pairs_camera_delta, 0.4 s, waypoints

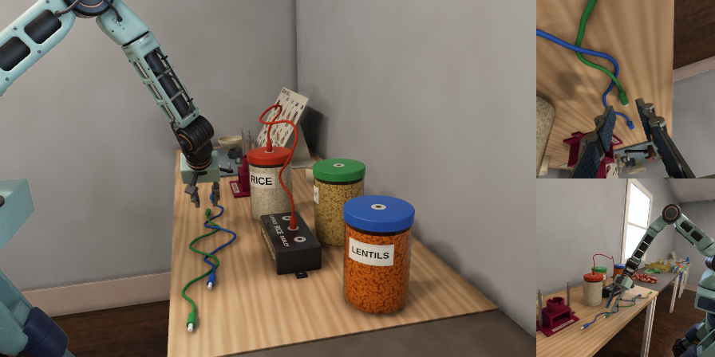R -176 60 1202, -3 58 81, -99 7 -9, 38. Base. Camera 487, -4 -95 -32

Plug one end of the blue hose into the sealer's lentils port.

position x=+0 y=+3 z=+3 rotation rx=+0.1 ry=-0.2 rz=-0.1 grip=-9 | base forward=+0 left=-1 turn_left=+0.0
